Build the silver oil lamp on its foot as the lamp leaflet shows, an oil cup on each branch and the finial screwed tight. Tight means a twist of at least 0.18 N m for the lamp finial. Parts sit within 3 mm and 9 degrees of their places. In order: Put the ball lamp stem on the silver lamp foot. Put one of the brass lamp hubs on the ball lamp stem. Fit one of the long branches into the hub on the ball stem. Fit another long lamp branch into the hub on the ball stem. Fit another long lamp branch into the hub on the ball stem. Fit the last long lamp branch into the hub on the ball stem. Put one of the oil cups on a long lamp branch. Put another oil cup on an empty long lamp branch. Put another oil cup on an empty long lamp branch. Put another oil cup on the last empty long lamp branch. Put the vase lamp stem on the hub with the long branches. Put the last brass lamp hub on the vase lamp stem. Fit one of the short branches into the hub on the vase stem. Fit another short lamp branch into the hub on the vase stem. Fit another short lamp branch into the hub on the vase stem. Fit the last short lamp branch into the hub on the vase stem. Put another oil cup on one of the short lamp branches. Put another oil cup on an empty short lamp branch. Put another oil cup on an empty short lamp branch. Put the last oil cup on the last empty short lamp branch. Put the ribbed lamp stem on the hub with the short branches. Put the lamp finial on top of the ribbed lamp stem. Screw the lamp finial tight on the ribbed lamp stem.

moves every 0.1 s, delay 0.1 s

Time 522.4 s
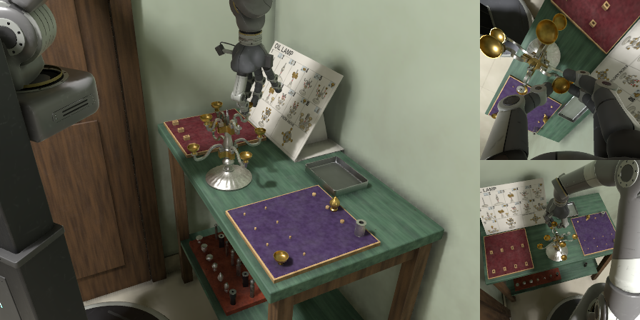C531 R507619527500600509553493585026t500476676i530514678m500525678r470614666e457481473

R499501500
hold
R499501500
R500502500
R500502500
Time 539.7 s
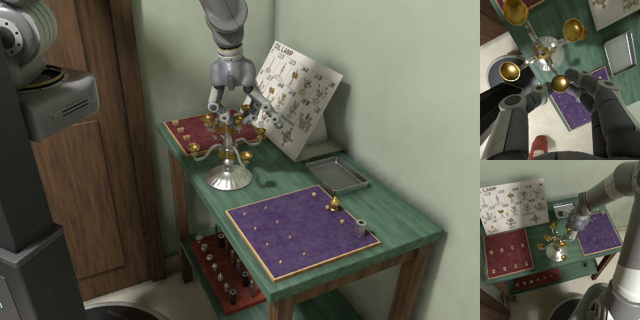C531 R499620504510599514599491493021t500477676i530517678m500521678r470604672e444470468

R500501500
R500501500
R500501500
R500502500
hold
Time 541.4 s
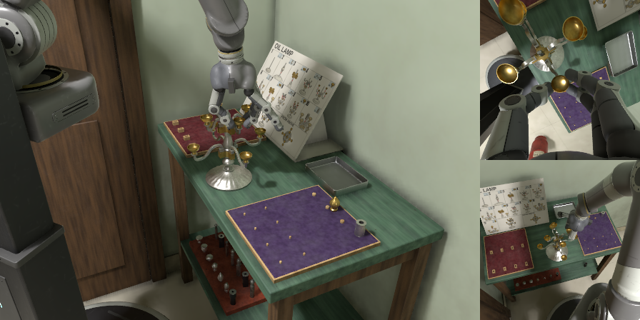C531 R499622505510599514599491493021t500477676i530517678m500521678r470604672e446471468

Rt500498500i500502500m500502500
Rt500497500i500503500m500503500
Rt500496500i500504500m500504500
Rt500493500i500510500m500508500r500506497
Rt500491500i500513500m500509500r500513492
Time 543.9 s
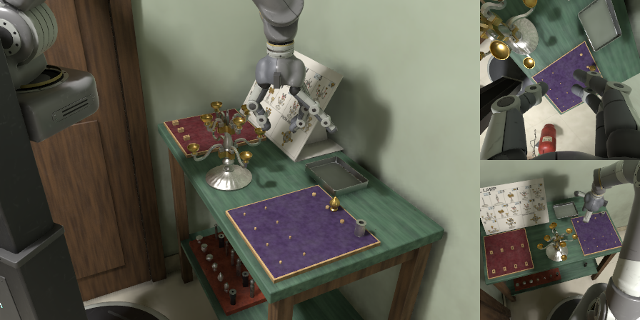C531 R526615485504600505598497479044t500465676i530532678m500533678r470624657e453477464

R531511477498503500500
R531512476498503500500
R532517476499503500500
R533521478499502500500
R531523477499501500500
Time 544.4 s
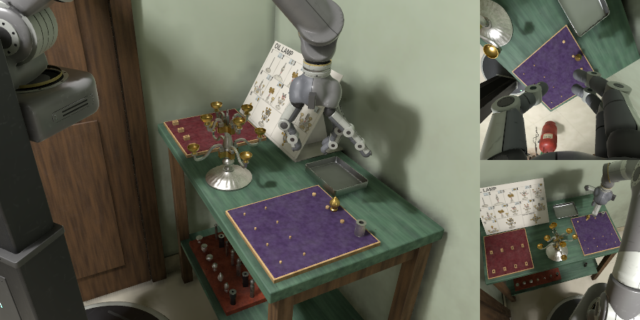C531 R544623472502600502597498474044t500465676i530532678m500533678r470624657e466489461

R529522477499502500500
R528522478499502500500
R528521480
R529522480499501499500
R529523480499502499500
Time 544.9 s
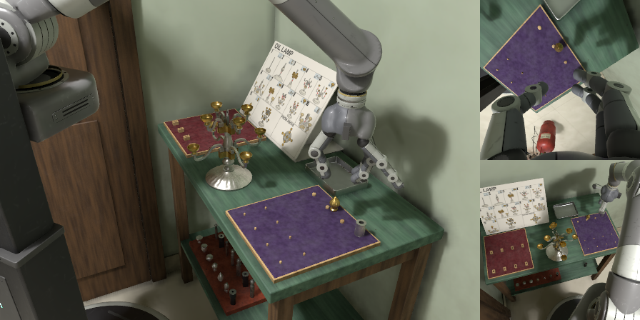C531 R560635460501600501596499472044t500465676i530532678m500533678r470624657e478508457

R525528482
R521531485
R514530489
R509527492499500499500
R504520495
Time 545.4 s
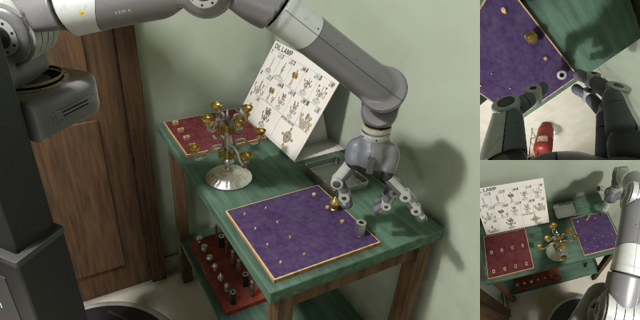C531 R572652451500600500595500470044t500465676i530532678m500533678r470624657e487533455

R501513499
R500506500
hold
hold
hold
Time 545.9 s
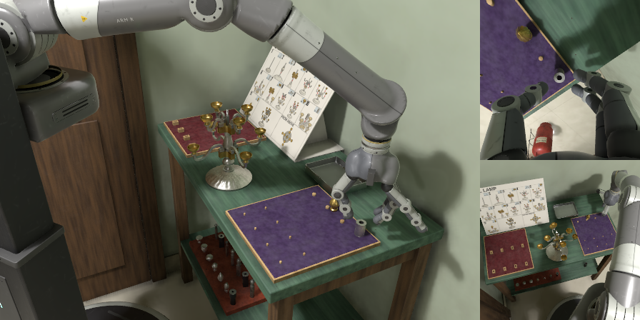C531 R572656451501600499595499470044t500465676i530532678m500533678r470624657e487536455

R499501500
R499503500
R499506501
R500507501501500501500
R500507500
R500506499
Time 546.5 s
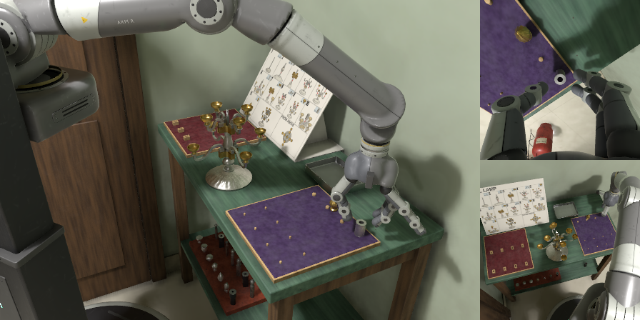C531 R572658451500600500595500470044t500465676i530532678m500533678r470624657e488538454

R499507500e500505497
R500506501e500505497
R500505501
R500504502
R500504501
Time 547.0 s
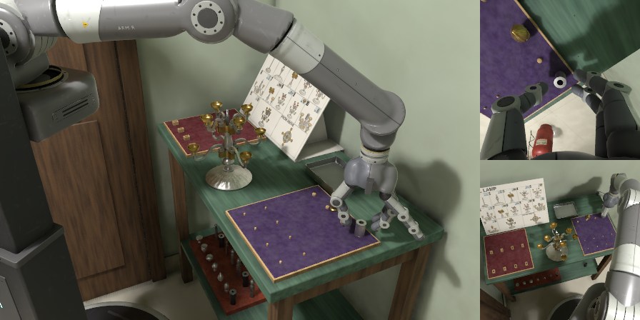C531 R572662451500600500595500470044t500465676i530532678m500533678r470624657e488542454

hold
R500501500
hold
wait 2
R500501500t500506500i500495500m500495500
hold
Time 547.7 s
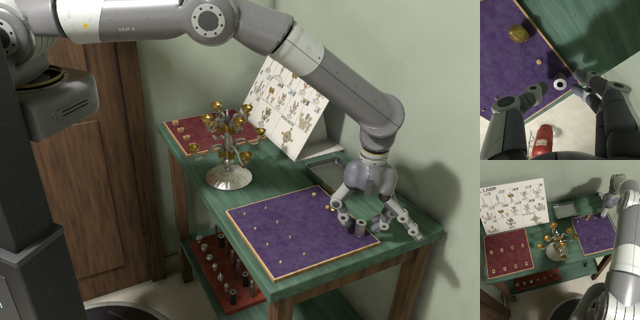C531 R572663451500600500595500470044t500465676i530532678m500533678r470624657e488542454

R499501500t500506500i500495500m500495500
R499501500t500506500i500495500m500495500
Rt500506500i500495500m500495500
R500500500t500506500i500495500m500495500
Rt500506500i500495500m500495500
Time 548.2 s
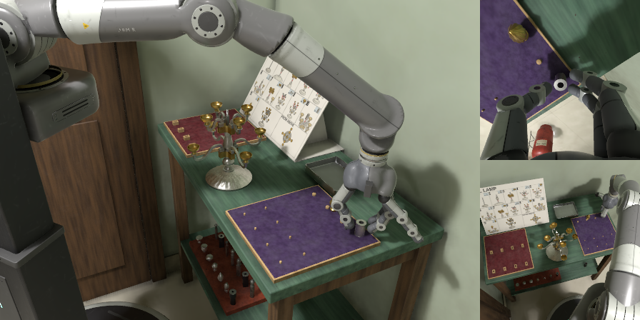C531 R572664451500600500595500470028t500474676i530525678m500525678r470624657e488543454

Rt500506500i500495500m500495500
Rt500506500i500495500m500495500
Rt500506500i500495500m500495500
Rt500501500i500495500m500499500
Ri500495500
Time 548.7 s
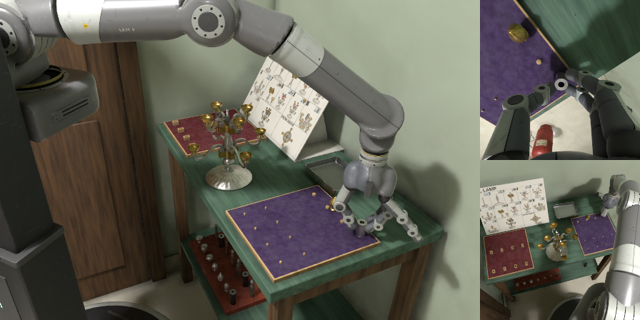C531 R572664451500600500595500470014t500482676i530517678m500519678r470624657e488543454

Ri500495500
Rt500504499i500499499m500497499
Rt500507497i500498498m500495498r500495504
Rt500506498i500499499m500496499r500493506
Rt500504499i500497499r500492506
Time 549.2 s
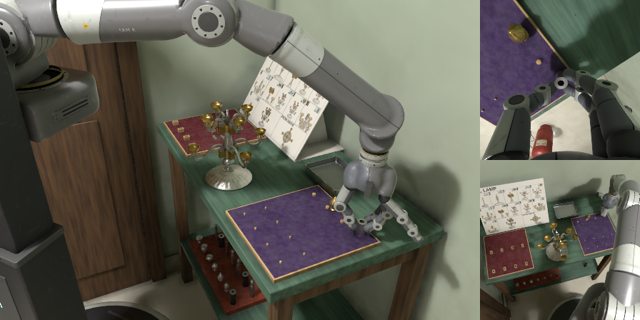C531 R572664451500600500595500470010t500483676i530514678m500516678r470623658e488543454

Rt500503499i500496498r500492506
Rt500504499i500495498m500497499r500492506
Rr500492505
Rr500492505
Rr500492505
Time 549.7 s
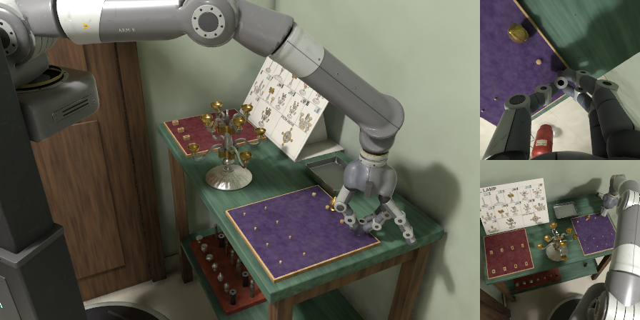C531 R572664451500600500595500470007t500485675i530514677m500515677r470611668e488543454

Rt500504498m500497499r500492505
Rr500492504
Rt500505498i500495498r500492504
Rr500494503
Rm500496499
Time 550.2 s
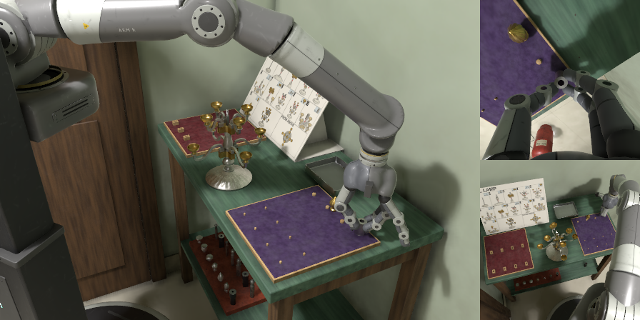C531 R572664451500600500595500470006t500485675i530514677m500515677r470598674e488543454

Ri500494498
hold
R500498500t500505498
R500497500
R500496500
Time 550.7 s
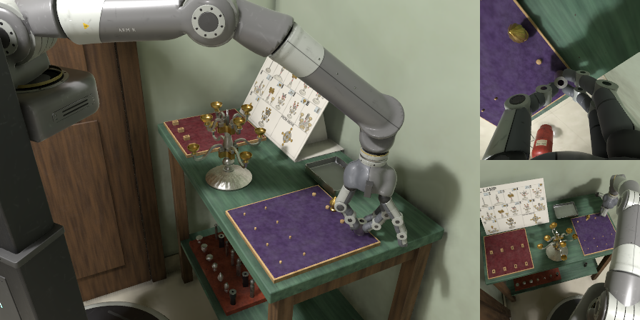C531 R572663451500600500595500470005t500485675i530513677m500514677r470595676e488542454

R499496500t500506498
R500495500
R500492500
R500487501500501500500
R499482501500502500500
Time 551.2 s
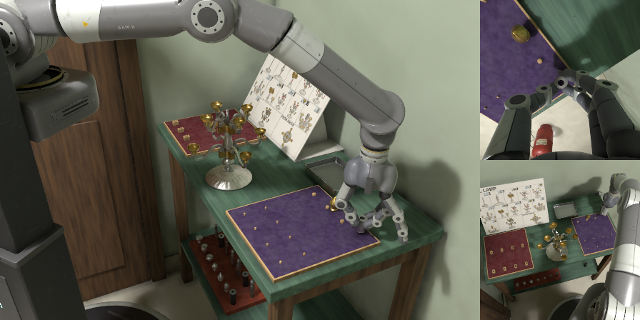C531 R572661451500600500595500470005t500486675i530513677m500514677r470595676e488540454

R497473501500503500500
R496466502499503500500
R491465507499504500500
R484470512500505500500
R480471515500505500500
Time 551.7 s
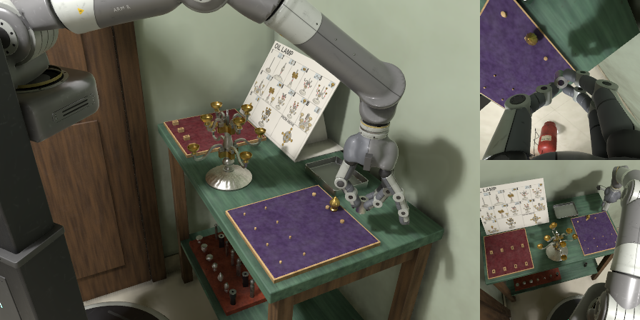C531 R570646453501600499594499465005t500486675i530513678m500514677r470595676e485526455

R478471517500505501500
R477473519500505501500
R477476519499504501500
R476477518499504501500e483470508
R475477518500505500500
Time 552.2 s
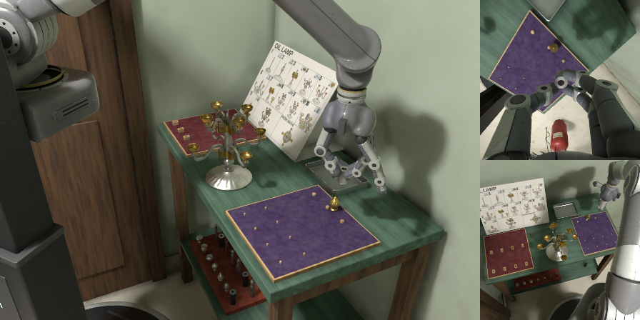C531 R558631462501600498590498456005t500486675i530513678m500514677r470595676e477505461

R476477517500505501500
R478476518500505501500
R477477520500505501500t500505498m500496498
R475478520500505501500
R474481520499504500500
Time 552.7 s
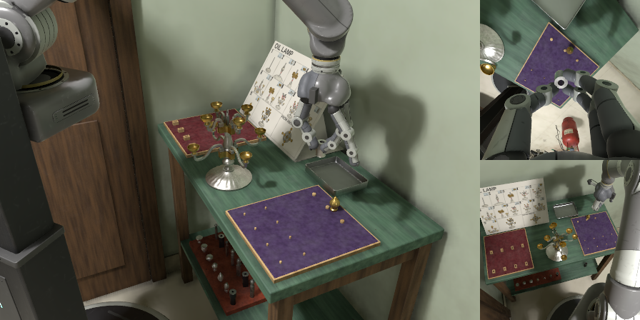C531 R545619472502600498585498448005t500486675i530513678m500514677r470595676e466489466

R474484519499504500500
R473486521500505501500
R472486522500505501500
R472486522500505501500
R473487521500505500500
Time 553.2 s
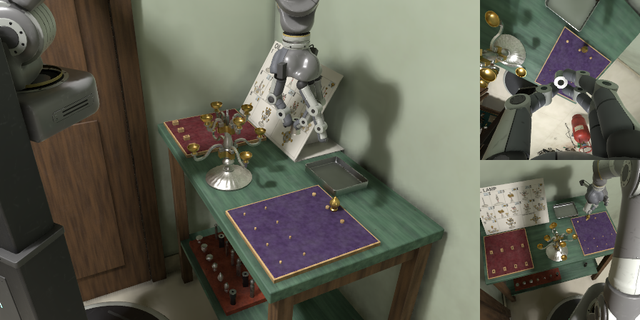C531 R530610484502600497580497440004t500486675i530513677m500514677r470595676e454478473

R473488521499504500500
R473488521499504501500
R473489523500504501500
R472490524500504500500e481489504
R472495524500503500500
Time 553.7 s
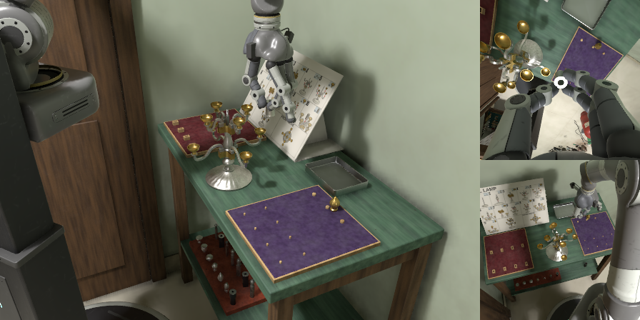C531 R515603496502600496575496433004t500486675i530513677m500513677r470595676e442470478

R473499523500502501500
R472501524500502501500
R471500523500502500500
R471502523500502500500
R473503523
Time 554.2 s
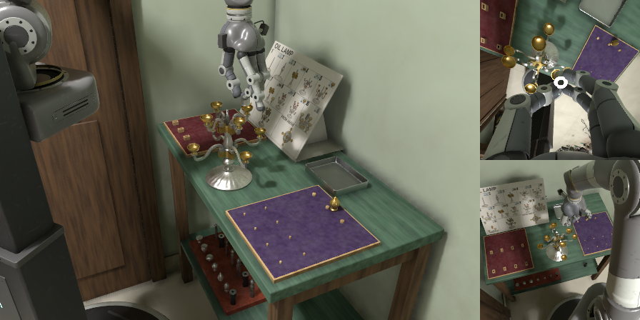C531 R500602509502600496571496430004t500486675i530513677m500513677r470595676e433465481

R478508520
R483512517
R490513510
R497511504
R501506500
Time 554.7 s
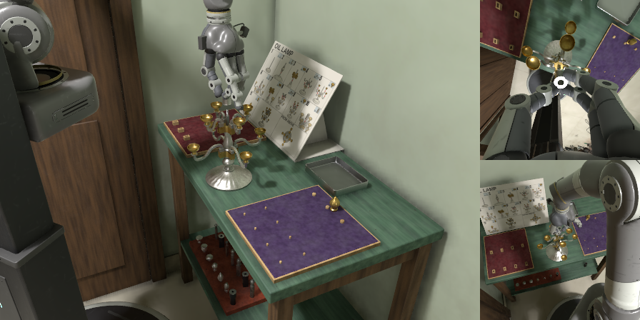C531 R489607519502600495570496429004t500486675i530513677m500513677r470595676e430465486

hold
hold
hold
R500500500
hold
hold
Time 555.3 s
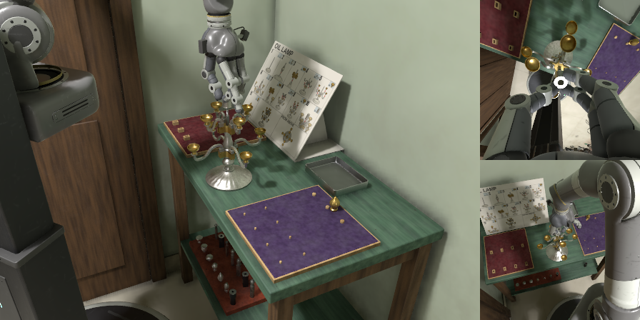C531 R489608519502600496570496429004t500486675i530513677m500513677r470595676e431466486

R500500501
R500501501501501500500
R500502501
R500503501502500499500
R500503501
R500503500501500500500
R500504500501500500500
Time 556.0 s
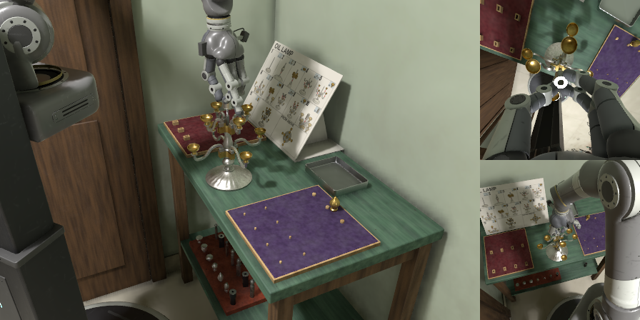C531 R489610520502600498570497429004t500486675i530513677m500513677r470595676e432466486

R500505500
R500505500
R500505500
R500504500
R500503500
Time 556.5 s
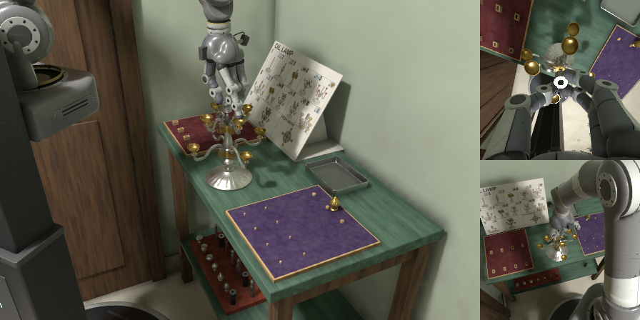C531 R489612520502600499570498429004t500486675i530513677m500513677r470595676e434467487

R500503500
R500503500
R500502500
R500501500
hold
